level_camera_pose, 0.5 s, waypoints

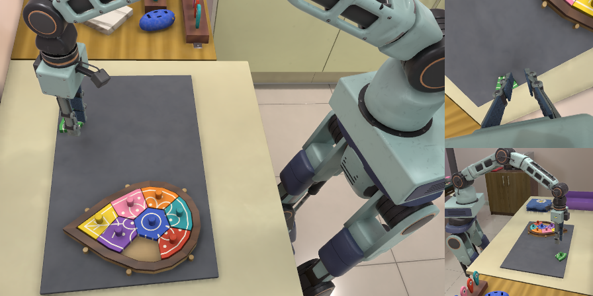R -225 740 596, 1 100 0, -13 0 -99, 30. Base. Camera 827, 10 80 60, 99 -12 0
R444685399501600500487500401030 B500500500

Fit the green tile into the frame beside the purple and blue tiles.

R436689414500600500483500402030
